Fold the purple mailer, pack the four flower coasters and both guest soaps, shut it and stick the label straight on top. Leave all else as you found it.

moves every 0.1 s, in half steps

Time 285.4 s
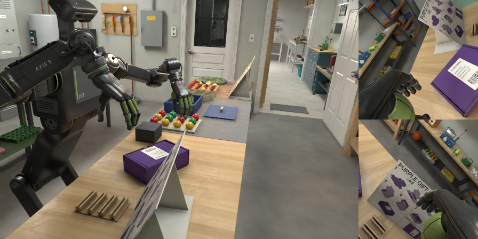C520 R457570431486599501599514495072t515503625i521590625m504591625r487591622l472593608e382553396 L502600545500600500451500587051t514486625i521420626m504420626r487419621l472417610e466581632

hold
hold
hold
hold
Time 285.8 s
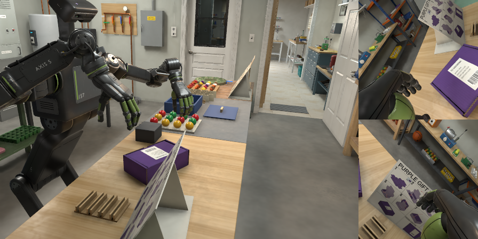C520 R457570431486599501599514495072t515503625i521590625m504591625r487591622l472593608e382553396 L503600545500600500451500587051t514486625i521420626m504420626r487419621l472417610e466581632

done
